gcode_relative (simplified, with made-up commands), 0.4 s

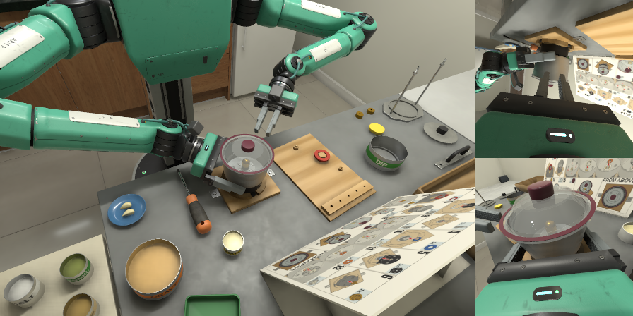R 560 1 53, 63 73 -26, 76 -65 0, 110. L 491 89 100, 60 -72 -34, 77 64 0, 20. Base. Camera 906 -230 550, -58 35 -74, 46 89 6

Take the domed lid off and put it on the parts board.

T1 G91 G1 X-0.5 Y0.1 Z-1.6 A0.0 B0.0 C0.0 S95.3
T2 G91 G1 X-0.2 Y-0.3 Z0.1
